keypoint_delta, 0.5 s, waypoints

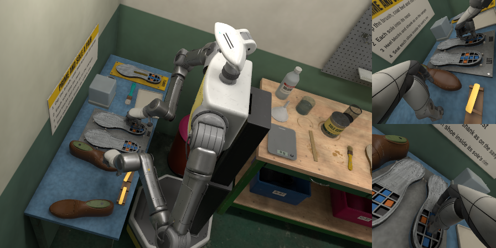R 46 1418 1084, 0 100 0, -95 0 30, 0, tips 18 39 123, 19 62 124, 7 48 72, -11 45 64. L -17 1336 775, 1 100 0, 63 -1 -77, 45, tips 12 -9 132, 16 -93 134, 7 -47 80, -11 -43 71. Base. Camera 1439, 18 76 62, 97 -24 0

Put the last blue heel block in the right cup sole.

R502483503503499497495499499t500499500i500501500m500500500r500500500 L536533438497502543496498485t503487490i501513489m500500500r500500500 B500500500
